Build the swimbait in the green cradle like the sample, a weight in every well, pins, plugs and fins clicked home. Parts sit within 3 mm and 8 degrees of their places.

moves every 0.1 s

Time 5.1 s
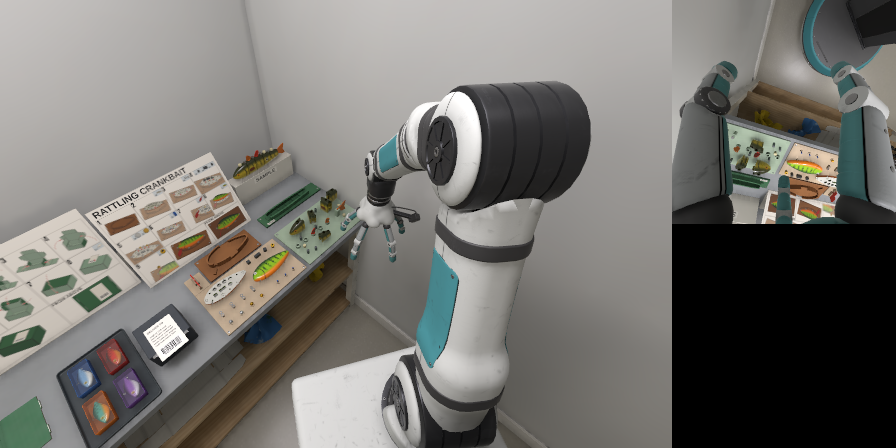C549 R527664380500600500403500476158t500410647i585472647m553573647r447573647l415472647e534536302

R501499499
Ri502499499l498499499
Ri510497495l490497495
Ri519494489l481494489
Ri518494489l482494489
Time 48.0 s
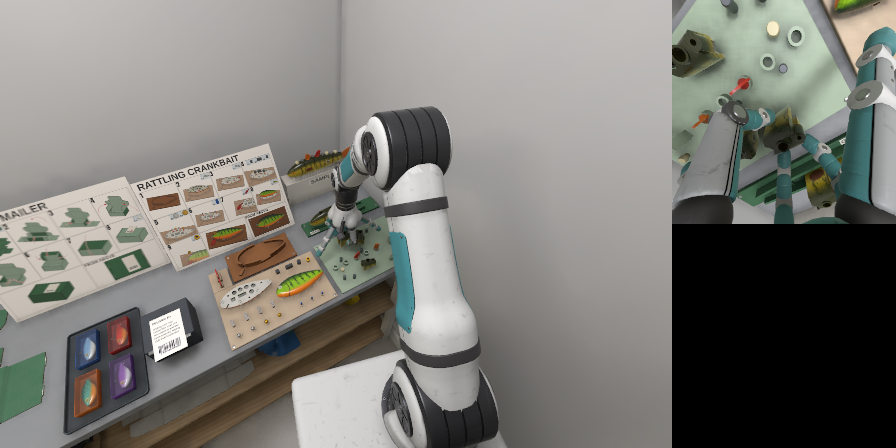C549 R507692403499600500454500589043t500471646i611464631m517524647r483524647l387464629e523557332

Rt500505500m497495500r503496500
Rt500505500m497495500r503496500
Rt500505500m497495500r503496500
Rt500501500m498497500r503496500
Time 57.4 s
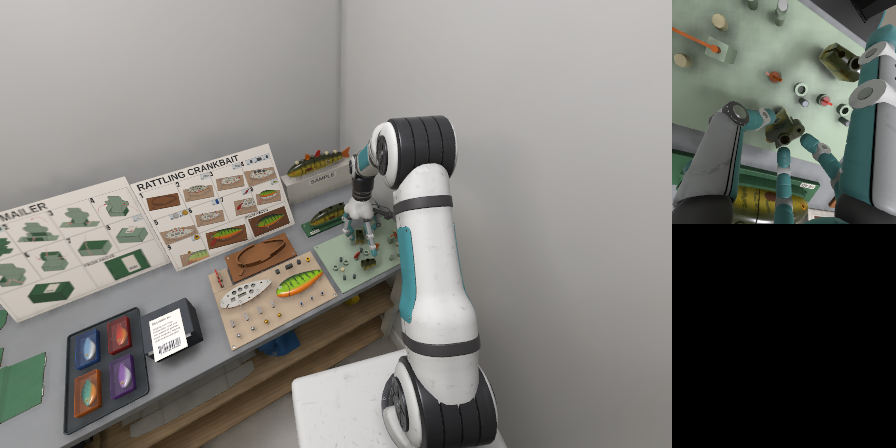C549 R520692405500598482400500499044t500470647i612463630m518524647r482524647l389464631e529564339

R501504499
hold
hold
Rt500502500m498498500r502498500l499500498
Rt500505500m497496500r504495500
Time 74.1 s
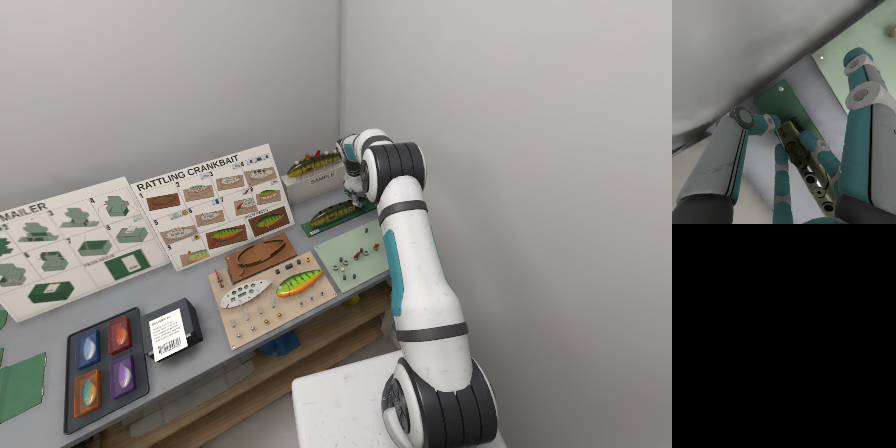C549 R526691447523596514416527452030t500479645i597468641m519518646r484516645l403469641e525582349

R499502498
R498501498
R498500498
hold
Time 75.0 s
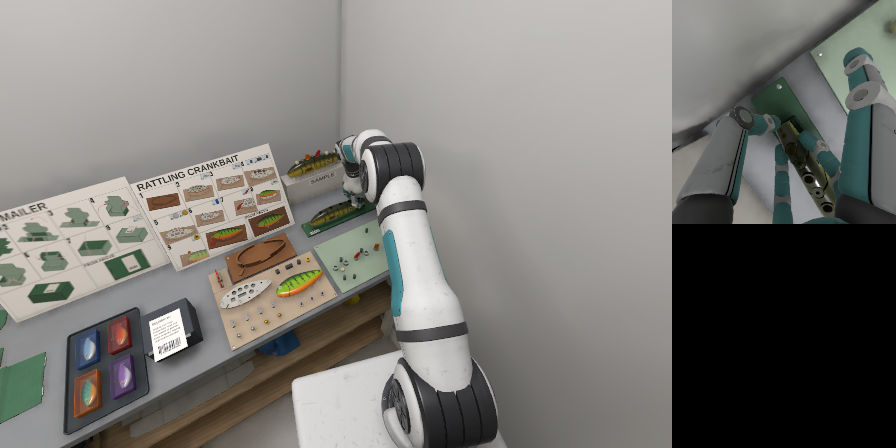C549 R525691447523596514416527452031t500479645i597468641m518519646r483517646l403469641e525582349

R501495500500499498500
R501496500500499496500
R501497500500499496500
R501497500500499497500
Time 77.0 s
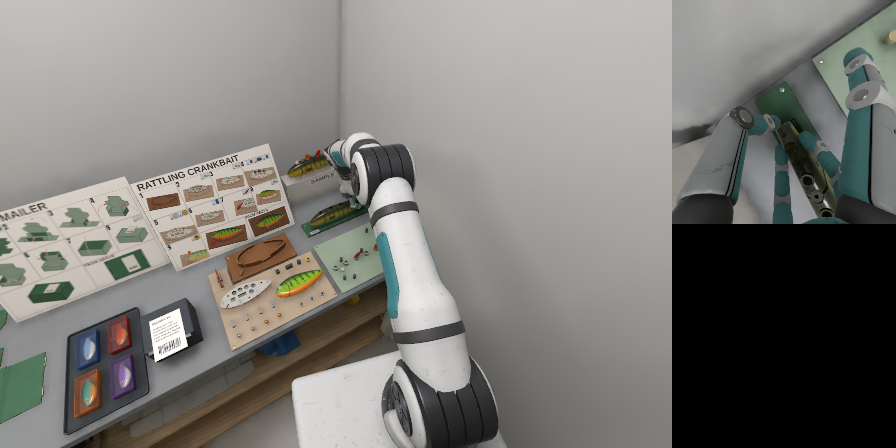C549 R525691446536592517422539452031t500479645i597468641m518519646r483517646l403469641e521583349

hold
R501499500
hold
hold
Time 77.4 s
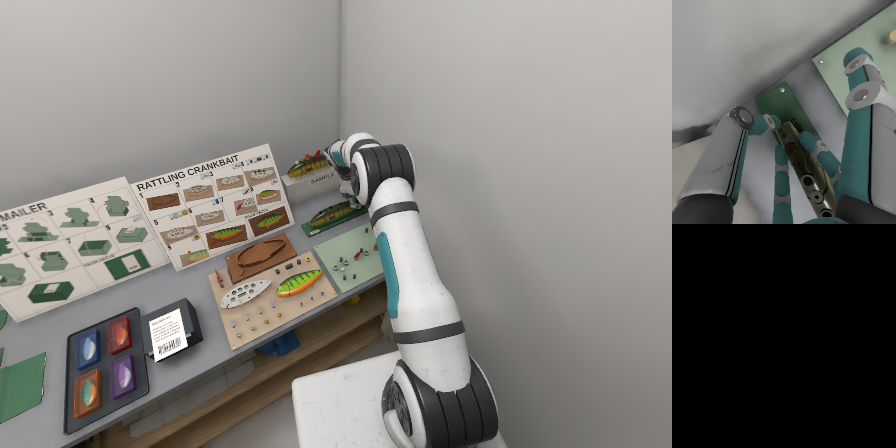C549 R525691446536592517422539452031t500479645i597468641m518519646r483517646l403469641e521583349

R502499499
R502498500r504500499
R503498500t500496501i504499498m498502500r502503500l496498498
R503498500t500488502i510497494m502508501r497509501l489496493
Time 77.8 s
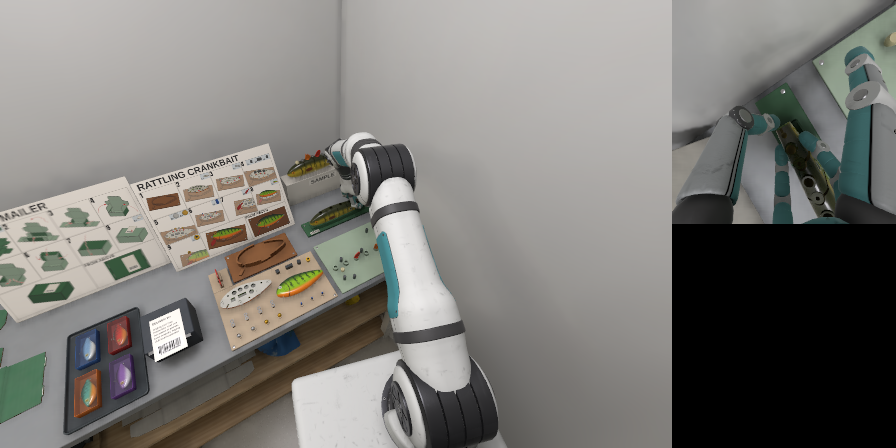C549 R525691447536592517422539452035t500477645i600467639m518520646r483519646l400467639e521583349

R503498500t500484502i512496491m504512501r495513501l486495489
R502498500t500487501i510497492m504510500r495511500l490497492
Ri504499496l496499496
R501499500i504499496l496499496
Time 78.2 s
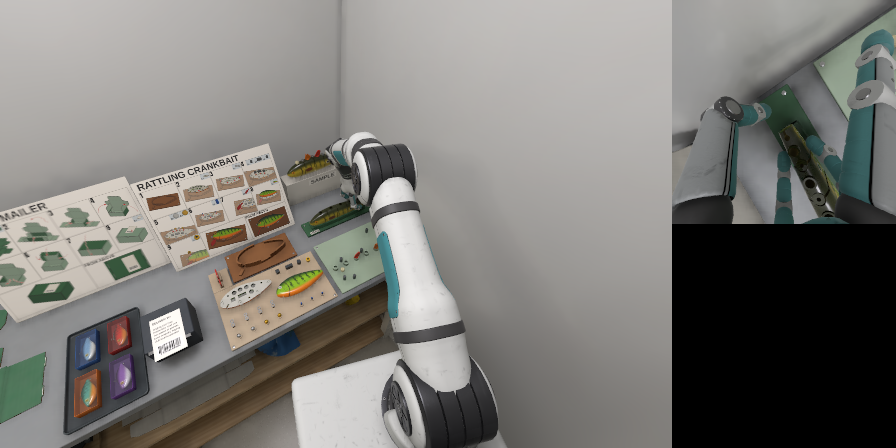C549 R526690447536592517422539452060t500462647i610464632m522531647r478531647l389464631e521583349

Ri503499497m501501500l498499498
hold
hold
R501488499
R501477497500501500500t500502500m499499500r501499500
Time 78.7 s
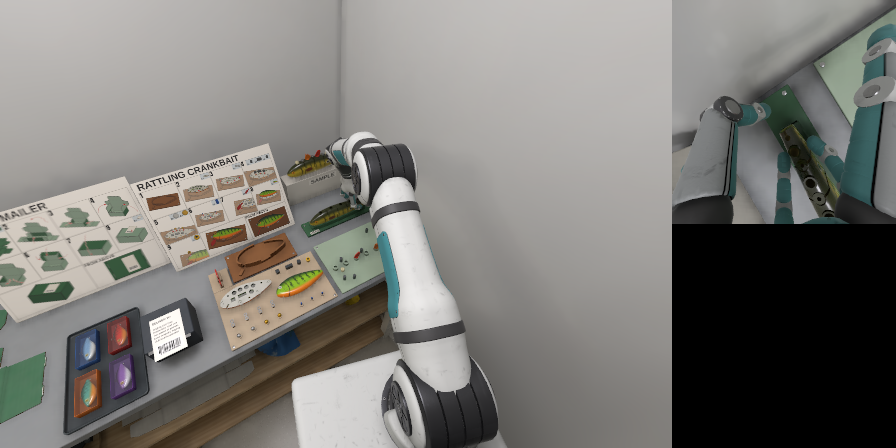C549 R526689447536592517422539452062t500461647i613463629m523531647r477531647l387463629e521582348

R504475490501505502500t500506500m497496500r503496500
R507481481501510506500t500509500m495493500r505493500
R513488469502514509500t500511500m494491500r506491500
R517494458502517510500t500511500m493491500r507491500
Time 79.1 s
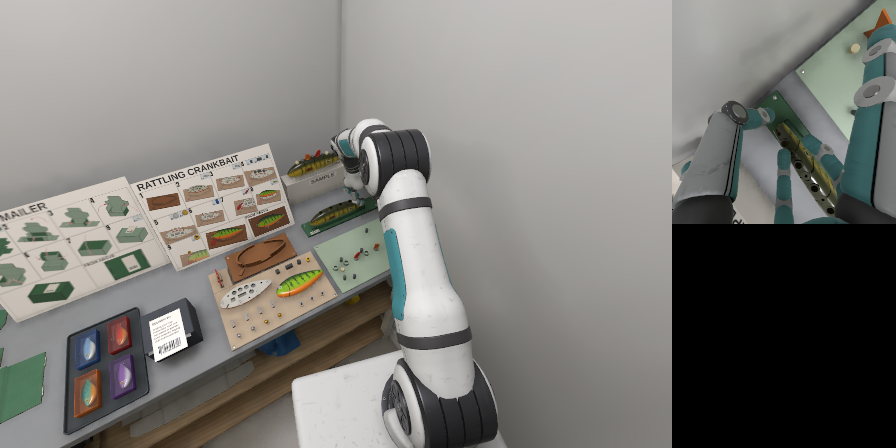C549 R529681439531594515413534464046t500470647i613463629m518525647r481525647l387463629e525570343

R518498451501519510500t500511500m493490500r507491500
R519501449500519510500t500506500m495494500r506491500
R519504449500519510500t500505500m497495500r503495500
R519505450500519510500t500504498m498497498r502497498
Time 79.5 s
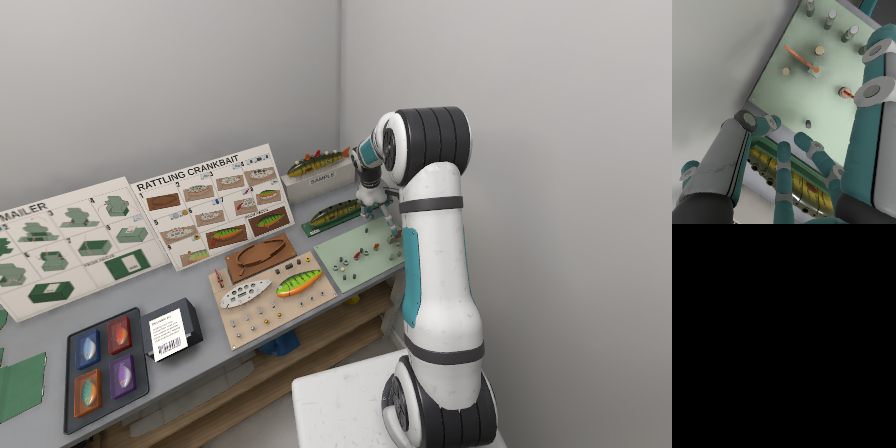C549 R536681417520598509403520491024t500481647i613463629m512517647r488516647l387463629e531556332

R519507450499519510500t500514493i496501504m493490494r507491494l502501502
R519508450498519509500t500503499i500501500m498498499r502498499l500501500
R517509452497518509500t500507497i497501502m496494497r504494497l502501502
R516510457497517508500t500510494i496501503m494492495r506491495l504501504
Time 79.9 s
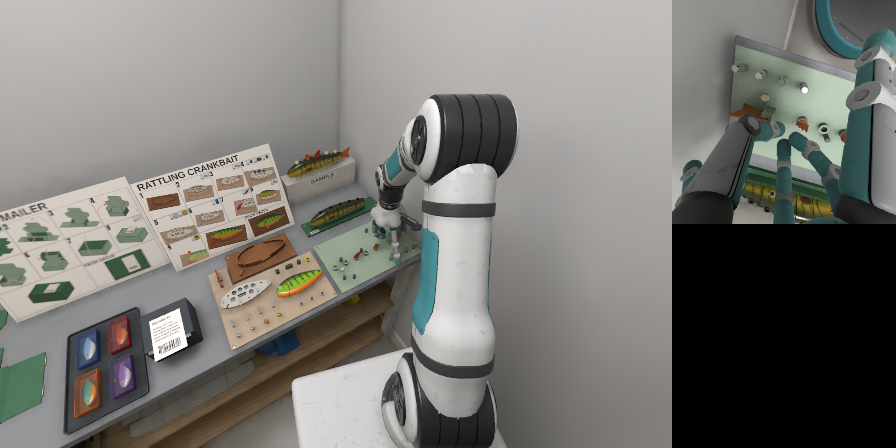C549 R543685396507600504402506519010t500489644i609465632m508511644r492511644l388464630e538548323

R513511468497515507500t500494503i504498496m502503503r498503503l499499499
R508509479498512505500i504498496
R504505489498506502500i504499496l497499497
R501501497499502501500i504499496r498503501
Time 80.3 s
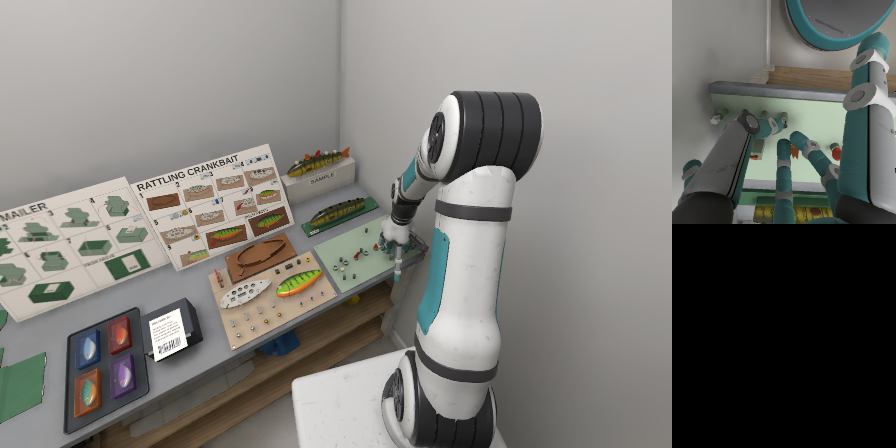C549 R546689386500600500407500536016t500484646i608465634m509513646r491513646l388463630e541547322

Ri502500498m501501500
Rl498500498
R501500499
R500505499i504499496l497499497
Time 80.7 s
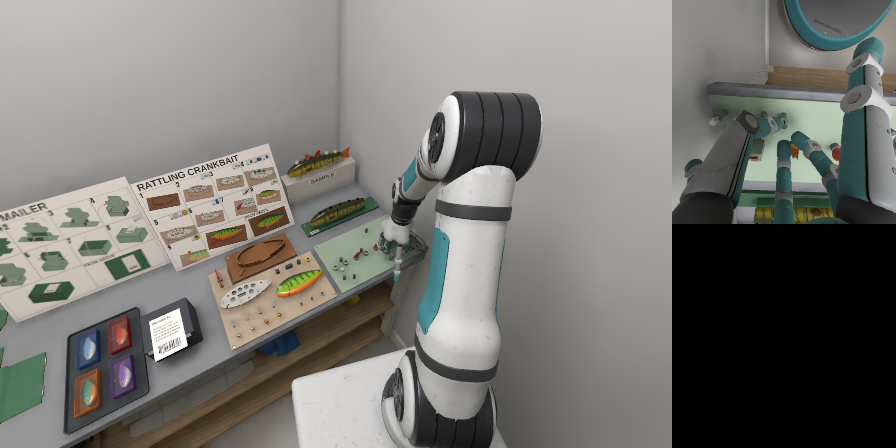C549 R546690386500600500407500536019t500483647i605466636m510514646r490514646l390464631e541547322

R500510499i505498496
R500510500
R501507500
R501505499i504499497
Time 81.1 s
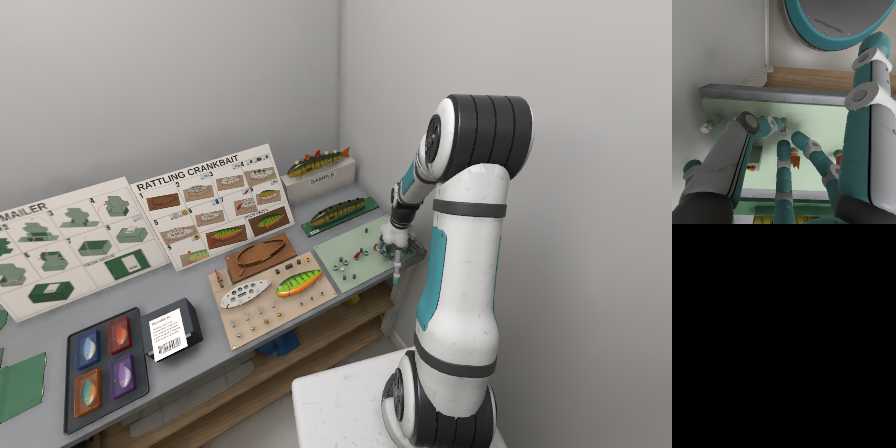C549 R546694386500600500407500536019t500483647i609465633m510514647r490514646l389464630e541549325

Ri504499496
R500500499
Rt500502500m499499500r501499500l499500499
Rt500505500m497496500r503496500
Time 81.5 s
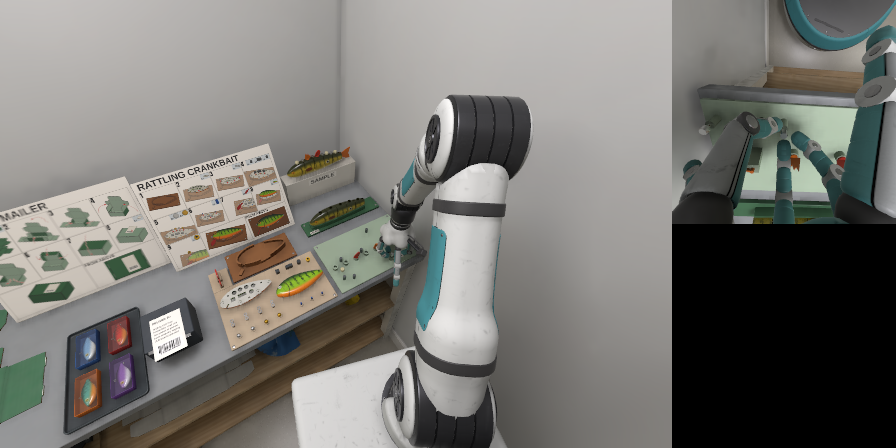C549 R546694386500600500407500536017t500484647i612464630m510514647r490513647l389464631e541550325

Rt500505500
Rt500505500m497496500r503496500
Rt500505500m497496500r503496500
Rm497496500r503496500
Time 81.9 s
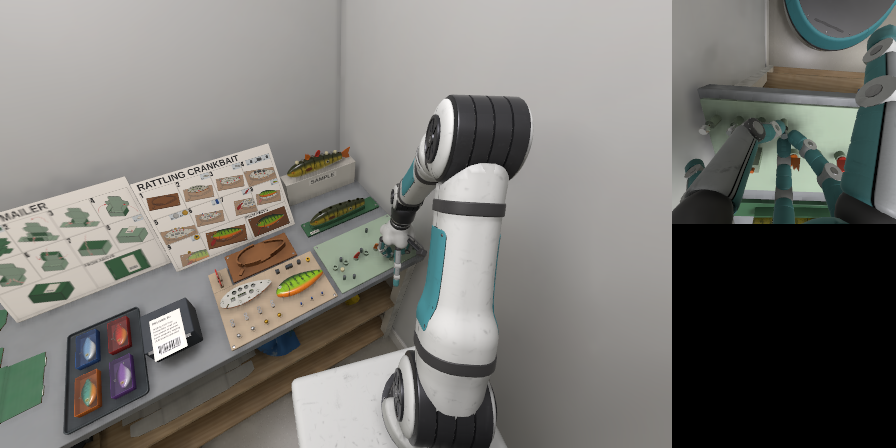C549 R546694386500600500407500536008t500489648i612464629m507510648r493510648l390464632e541550325

Rt500504497m497497497r503497497
Rt500512492i496501504m493491493r507491493l500500499
Rt500520486i494502505m490486488r510486488l503501503
Rt500521486i494502505m489485488r511485488l505502504
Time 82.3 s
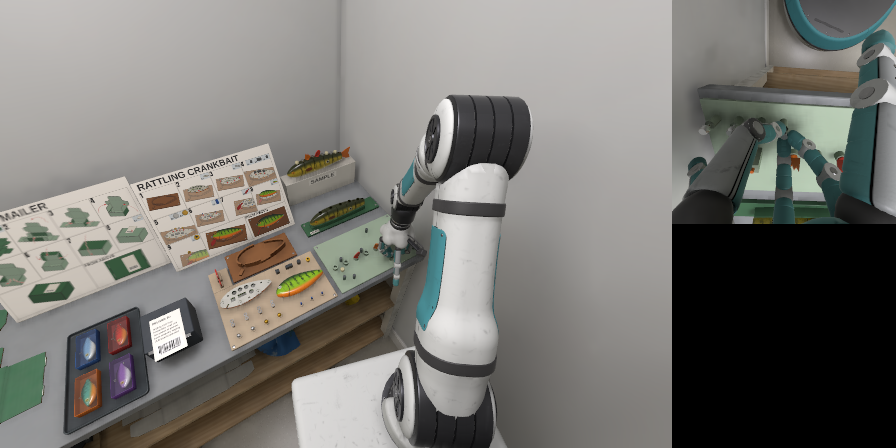C549 R546694386500600500407500536005t500490646i608465633m506509646r494509646l393465634e541550325

Ri494502505l506502504
Ri494502505l505502504
Ri494502504l506502504
Ri494502504l506502504
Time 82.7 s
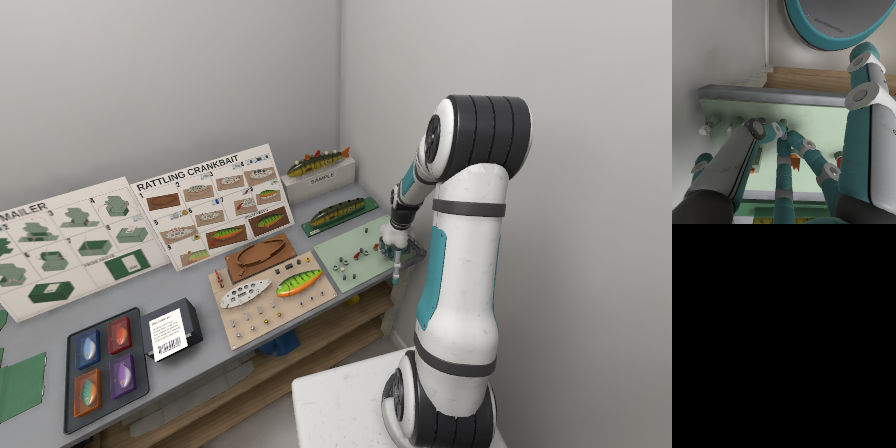C549 R546694386500600500407500536004t500490646i601467639m506509646r494509646l400468639e541550325

Ri494502504
R500498499i493502504l505501503
R500488499i493502504l505501503
R500476499
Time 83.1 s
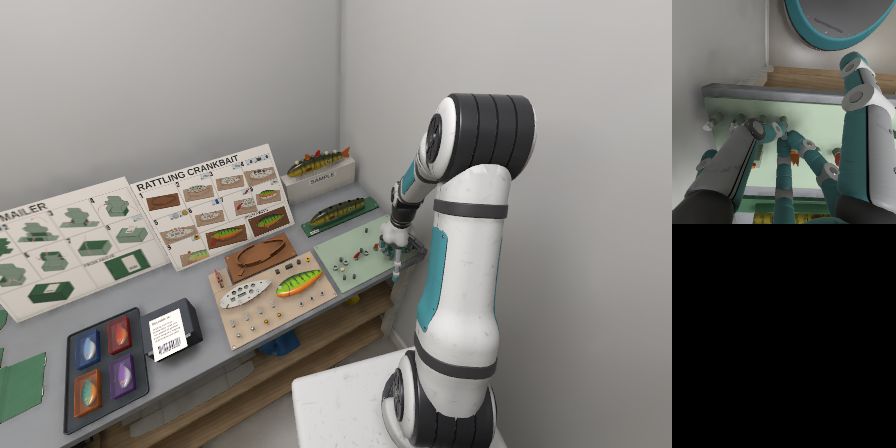C549 R546692386500600500407500536004t500490646i594469643m506509646r494509646l405469643e541549324

R500467500500501500500i496501502
R498462502500504500500
R492457509500510500500
R486456517500515500500i498501501m490485488
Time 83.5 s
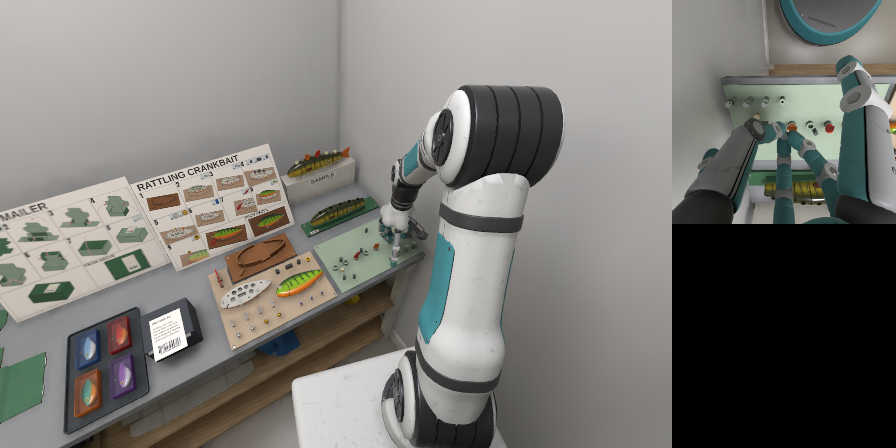C549 R543674389500600501411500546004t500490646i591470645m506509646r494509646l407469644e540542315

R479464527500520500500
R474477535500523500500
R473490541499525500500
R474499544500526501500
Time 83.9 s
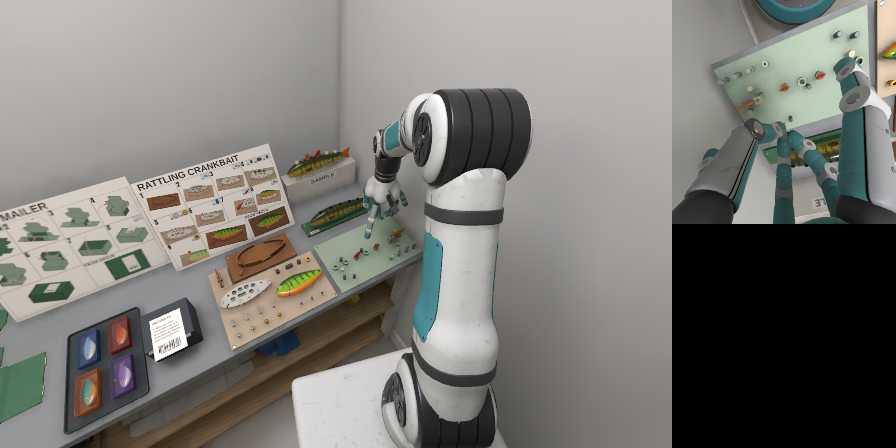C549 R533665405500600500433501574004t500490646i590471645m506508646r494509646l407469644e536545319

R476506545501526501500
R478510544501525500500
R479513545500525500500
R481516545500525501500
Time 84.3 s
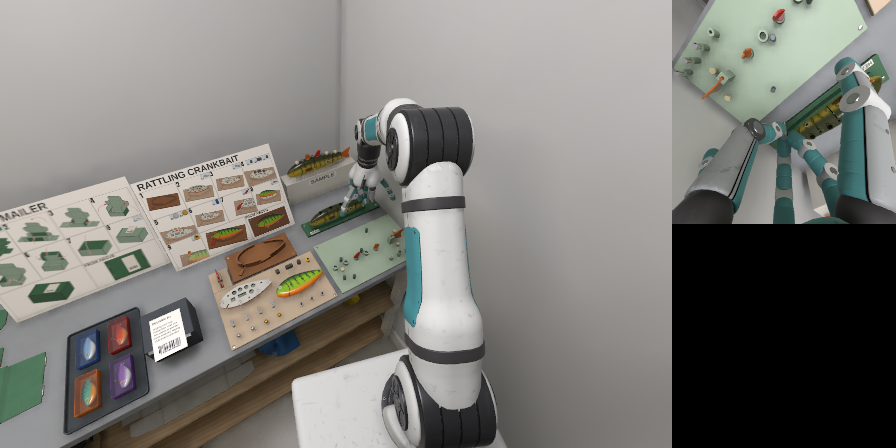C549 R523670425500600499466501594004t500490646i590471645m506508646r494509646l407469644e531558334

R484518544501525501500
R488518540501523500500
R492516529501519500500
R495513518501514500500
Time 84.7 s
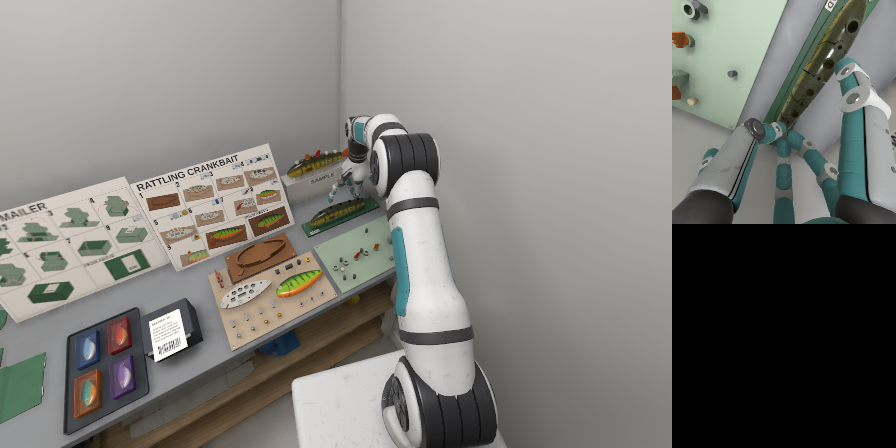C549 R518678440500600499495501600004t500490646i590471645m506508646r494509646l407469644e529576346

R499506508502508500500
R501501502
hold
Rt500520486m491485489r510485488
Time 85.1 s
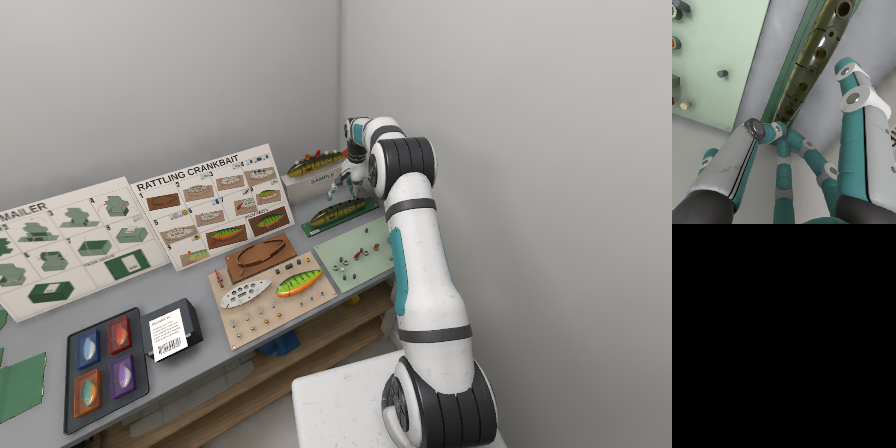C549 R518680442500600500502500600004t500490646i589471645m506508646r494509646l407469644e528578348

hold
R500501499
R500503499
R501503499
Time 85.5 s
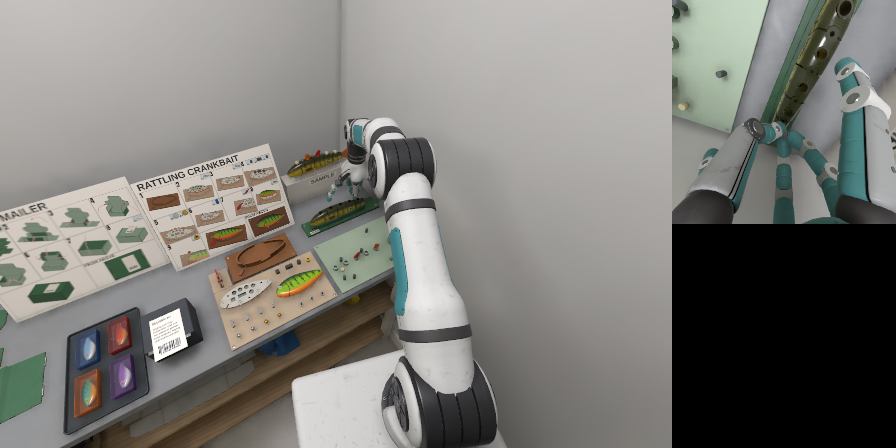C549 R517681442500600500502500600004t500490646i589471645m506508646r494508646l407469644e528579348

R501502500
R501502499
R500502499
hold
